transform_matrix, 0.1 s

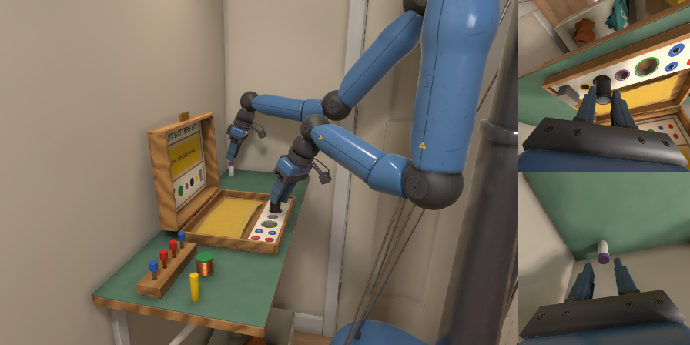R 687 -293 82, 34 3 -94, -10 100 0, 38. L 408 19 69, 43 -5 -90, 41 90 15, 28. Base. Camera 174 861 430, 31 -90 -31, -94 -33 1
right matrix: -0.936 -0.096 0.339 0.687 -0.090 0.995 0.034 -0.293 -0.341 0.001 -0.940 0.082; gripper: 0.038
left matrix: -0.803 0.414 0.429 0.408 0.438 0.898 -0.046 0.019 -0.404 0.151 -0.902 0.069; gripper: 0.028
base: 0.000 0.000 0.000

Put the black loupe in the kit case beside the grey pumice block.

right matrix: -0.936 -0.096 0.339 0.687 -0.090 0.995 0.034 -0.292 -0.341 0.001 -0.940 0.082
left matrix: -0.814 0.411 0.411 0.409 0.419 0.905 -0.077 0.020 -0.403 0.110 -0.908 0.067; gripper: 0.001
